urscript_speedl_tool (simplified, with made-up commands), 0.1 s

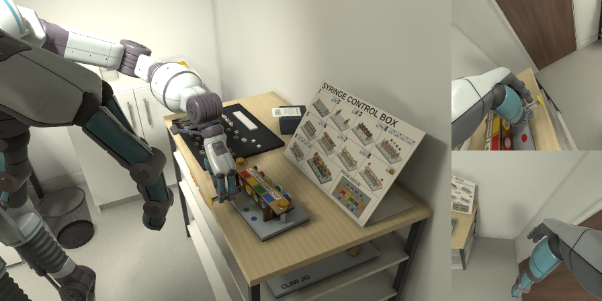R -145 195 240, 0 100 0, 99 0 -14, 119, tips 21 -14 152, 30 130 154, 6 130 155. L -57 649 773, 0 100 -1, -46 1 89, 13, tips 21 -40 153, 33 -74 155, 9 -74 155. Base. Camera 729, -4 54 84, 100 7 0

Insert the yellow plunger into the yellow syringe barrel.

right: speedl(in_tool([0.000, 0.000, 0.000, 0.00, 0.00, 0.00]), a=5)
right: rq_move(0)
right: set_thumb([0.000, 0.000, 0.000])
right: set_index([0.000, 0.000, 0.000])
right: set_middle([0.000, 0.000, 0.000])
left: speedl(in_tool([0.000, 0.000, 0.000, 0.00, 0.00, 0.00]), a=5)
left: rq_move(255)
left: set_thumb([0.000, 0.000, 0.000])
left: set_index([0.000, 0.000, 0.000])
left: set_middle([0.000, 0.000, 0.000])
set_base([0.000, 0.000, 0.00])
